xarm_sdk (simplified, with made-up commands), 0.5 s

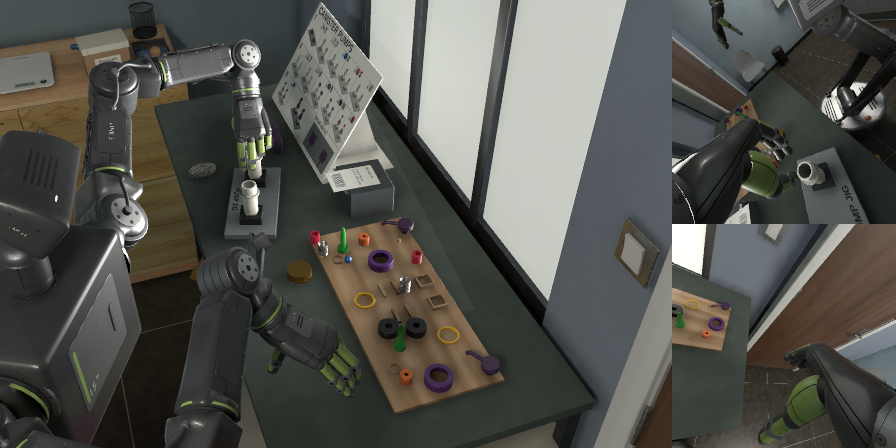R 426 -1 280, 0 0 -100, 100 0 0, 96, tips 15 -12 123, 21 106 124, 4 106 125, -13 107 122, -28 104 102. L 170 626 184, -1 1 -100, -35 94 1, 23, tips 15 -27 125, 24 -65 125, 6 -66 126, -10 -40 66, -21 -39 60. Base. Camera 565 -705 1183, -11 75 -65, 99 15 0
right.set_servo_cartesian([426.4, -1.3, 279.9, -179.9, 0.1, 90.0])
right.set_gripper_position(850)
right.move_thumb(14.9, -12.0, 123.1)
right.move_index(21.1, 105.6, 124.2)
right.move_middle(3.9, 106.3, 125.3)
right.move_ring(-12.6, 106.7, 121.6)
right.move_little(-28.2, 104.4, 102.2)
left.set_servo_cartesian([170.1, 626.5, 184.2, 179.5, -0.4, -159.6])
left.set_gripper_position(208)
left.move_thumb(15.2, -27.4, 124.8)
left.move_index(24.1, -65.5, 125.5)
left.move_middle(6.4, -66.4, 125.7)
left.move_ring(-9.7, -40.5, 66.2)
left.move_little(-21.0, -39.4, 59.8)
base.move(0.0, 0.0, 0.0)

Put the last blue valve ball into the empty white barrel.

right.set_servo_cartesian([426.4, -1.6, 280.7, -179.9, 0.1, 90.0])
left.set_servo_cartesian([170.0, 626.4, 184.9, 179.5, -0.4, -159.6])
left.set_gripper_position(210)
left.move_thumb(15.2, -27.6, 124.8)
left.move_index(24.1, -65.6, 125.5)
left.move_middle(6.4, -66.9, 125.7)
left.move_ring(-9.7, -40.6, 66.2)
left.move_little(-21.2, -39.3, 59.7)
base.move(-0.1, 0.0, 0.0)
